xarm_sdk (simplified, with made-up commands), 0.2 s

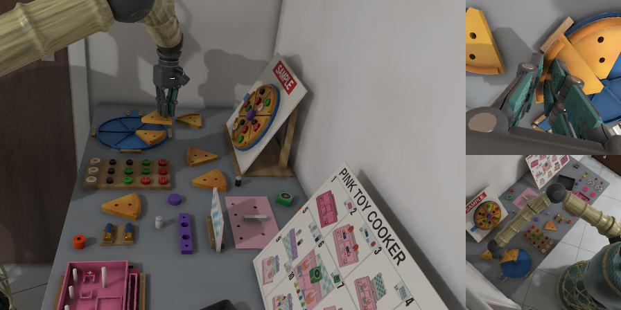R 786 117 70, -2 -1 -100, -99 -10 2, 13. Camera 280 -1102 683, 47 73 -50, 87 -48 11
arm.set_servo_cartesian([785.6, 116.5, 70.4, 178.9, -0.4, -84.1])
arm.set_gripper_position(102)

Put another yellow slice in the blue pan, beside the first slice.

arm.set_servo_cartesian([770.8, 135.2, 61.1, 178.6, 0.0, -81.1])
arm.set_gripper_position(73)
